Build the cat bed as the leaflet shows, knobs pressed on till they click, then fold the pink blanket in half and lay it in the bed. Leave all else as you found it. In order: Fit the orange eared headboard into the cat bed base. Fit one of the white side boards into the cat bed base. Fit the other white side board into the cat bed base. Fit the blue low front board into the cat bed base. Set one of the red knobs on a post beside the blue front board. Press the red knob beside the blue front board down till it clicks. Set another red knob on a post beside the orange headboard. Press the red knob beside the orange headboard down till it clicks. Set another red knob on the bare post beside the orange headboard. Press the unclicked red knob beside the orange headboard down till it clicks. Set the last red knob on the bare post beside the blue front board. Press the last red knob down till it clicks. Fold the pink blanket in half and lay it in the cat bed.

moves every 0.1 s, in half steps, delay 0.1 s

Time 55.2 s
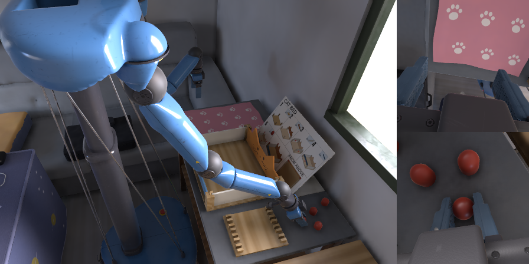C543 R616771405557582495491500400029e512683407 L499726580500600500526500403094e451693521

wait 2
R498474500
R494450500
R474436503500502500500
R450430507500506500500
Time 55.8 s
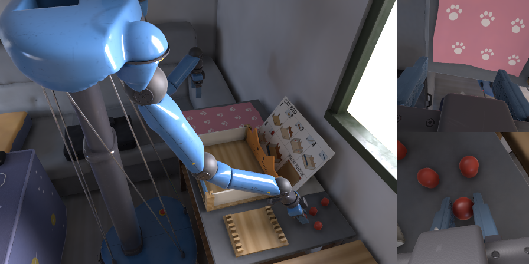C543 R615765405557582495491500400029e508685407 L499726580500600500526500403094e451693521

R424444512500508500500
R408464515500508500500
R400478515500510500500
R400480515500512500500
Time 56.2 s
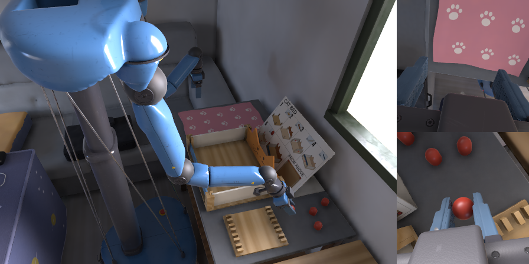C543 R597752408557582492486500401029e488692407 L499726580500600500526500403094e451693521

R398480515500510500500
R398480515500510500500
R398480515500510500500
R398480515500510500500
